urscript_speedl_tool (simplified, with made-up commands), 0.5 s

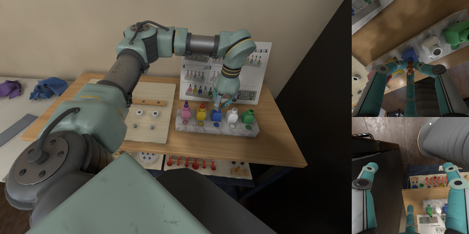R 394 280 -10, 0 100 0, -76 0 65, 142, tips 0 -82 147, 71 41 147, -71 41 147. L 181 418 430, 0 100 0, 99 0 -10, 14, tips 0 14 146, 13 -8 146, -13 -7 147. Base. Head 41 49. Camera 1401, 0 75 66, 100 0 0

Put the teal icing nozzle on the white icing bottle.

right: speedl(in_tool([0.000, -0.001, 0.000, 0.00, 0.00, 0.00]), a=5)
right: rq_move(0)
right: set_thumb([0.000, 0.000, 0.000])
right: set_index([0.000, 0.000, 0.000])
right: set_middle([0.000, 0.000, 0.000])
left: speedl(in_tool([0.026, -0.116, -0.108, 0.00, 0.00, 0.00]), a=5)
left: rq_move(186)
left: set_thumb([0.000, 0.028, 0.001])
left: set_index([0.020, -0.009, 0.000])
left: set_middle([-0.019, -0.011, 0.000])
set_base([0.000, 0.000, 0.000])
set_head([0.00, 0.00])
